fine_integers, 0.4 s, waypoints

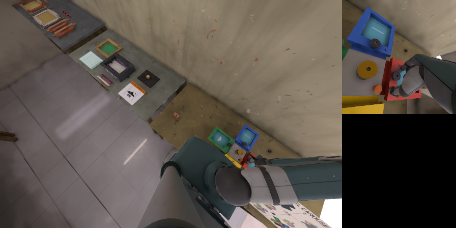R 350 -233 952, -23 2 -97, 85 -48 -21, 30, tips 15 17 124, 15 79 125, 6 44 73. Base. Camera -18 210 1854, 27 24 -93, 66 -75 0
34966,-23316,95238,-25832,-15204,2834,2996,1534,1660,12428,1512,7949,12522,593,4363,7340,0,0,0

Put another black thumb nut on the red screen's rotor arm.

34562,-24107,95312,-26015,-14859,2801,2868,1542,1647,12429,1512,7650,12522,585,4365,7365,-3,0,0
